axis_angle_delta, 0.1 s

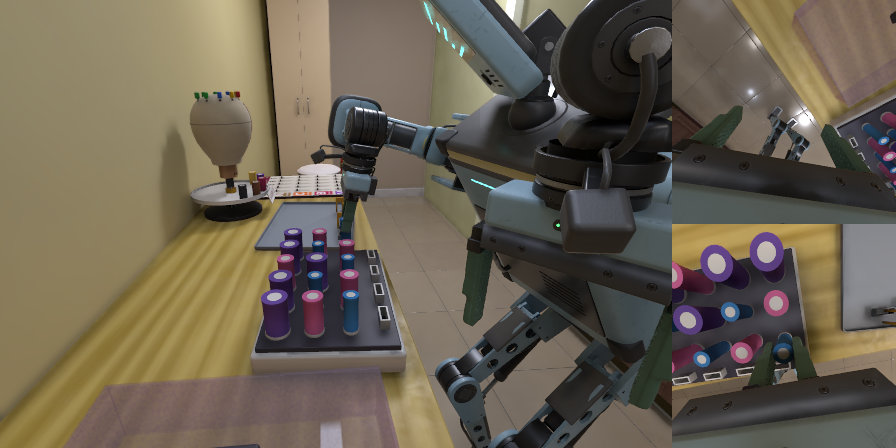R 425 -164 133, 19 -4 -98, -21 -98 0, 24. L 403 331 220, 1 0 -100, 47 -88 0, 110. Base. Camera 619 498 414, -23 -90 -38, -97 26 -2

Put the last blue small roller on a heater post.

right position: 0.0 0.0 -2.0; gripper: 2.1
left position: 0.1 0.0 0.0
base: 0.0 0.0 0.0
